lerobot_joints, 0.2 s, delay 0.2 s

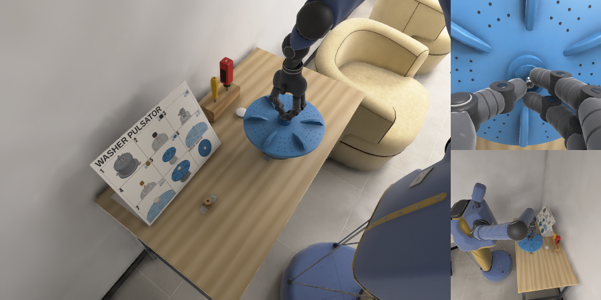R joints 131 35 -124 129 -64 24 -3, 577 -163 189, -6 -1 -100, -100 -2 6, 0, tips 0 -11 176, 15 13 178, -15 8 177. Torso joints 603. Base. Camera 334 503 940, 34 -45 -82, -80 -60 0
{"j1.pos": 131.5, "j2.pos": 35.1, "j3.pos": -124.1, "j4.pos": 128.9, "j5.pos": -64.0, "j6.pos": 24.0, "j7.pos": -3.0, "grip.pos": 0, "thumb_x.pos": 0.0, "thumb_y.pos": -10.6, "thumb_z.pos": 175.8, "index_x.pos": 15.2, "index_y.pos": 13.3, "index_z.pos": 177.8, "middle_x.pos": -15.2, "middle_y.pos": 7.5, "middle_z.pos": 177.0, "t1.pos": 603.4, "forward.pos": 0.0, "left.pos": 0.0, "turn_left.pos": 0.0}

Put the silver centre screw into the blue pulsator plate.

{"j1.pos": 131.5, "j2.pos": 35.2, "j3.pos": -124.1, "j4.pos": 128.9, "j5.pos": -64.0, "j6.pos": 24.0, "j7.pos": -3.0, "grip.pos": 3, "thumb_x.pos": 0.0, "thumb_y.pos": -14.1, "thumb_z.pos": 176.1, "index_x.pos": 15.2, "index_y.pos": 16.9, "index_z.pos": 177.8, "middle_x.pos": -15.2, "middle_y.pos": 11.0, "middle_z.pos": 177.0, "t1.pos": 603.4, "forward.pos": 0.0, "left.pos": 0.1, "turn_left.pos": 0.0}
